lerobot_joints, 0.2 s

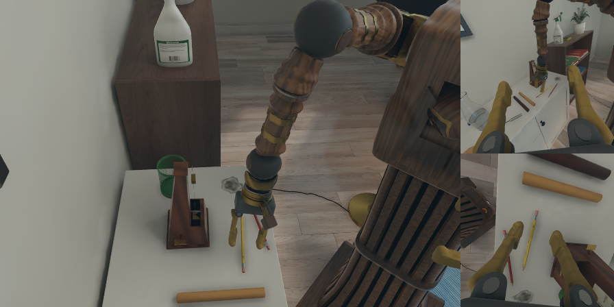R joints 116 1 -10 108 128 -17 8, 475 -297 77, 30 8 -95, 64 -76 14, 50. L joints 124 42 30 117 58 -48 32, 416 41 371, 4 -100 -5, -100 -4 4, 100. Torso joints 488. Camera 897 -5 837, -56 -46 -68, -65 76 2
{"right_j1.pos": 116.1, "right_j2.pos": 0.6, "right_j3.pos": -9.6, "right_j4.pos": 107.8, "right_j5.pos": 127.6, "right_j6.pos": -16.6, "right_j7.pos": 8.5, "right_grip.pos": 50, "left_j1.pos": 124.0, "left_j2.pos": 42.0, "left_j3.pos": 29.7, "left_j4.pos": 116.8, "left_j5.pos": 57.6, "left_j6.pos": -48.4, "left_j7.pos": 31.8, "left_grip.pos": 100, "t1.pos": 488.0}

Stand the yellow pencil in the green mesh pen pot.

{"right_j1.pos": 116.0, "right_j2.pos": 0.3, "right_j3.pos": -9.7, "right_j4.pos": 108.0, "right_j5.pos": 128.0, "right_j6.pos": -16.6, "right_j7.pos": 8.6, "right_grip.pos": 22, "left_j1.pos": 123.9, "left_j2.pos": 42.0, "left_j3.pos": 29.7, "left_j4.pos": 116.8, "left_j5.pos": 57.7, "left_j6.pos": -48.4, "left_j7.pos": 31.8, "left_grip.pos": 100, "t1.pos": 488.0}
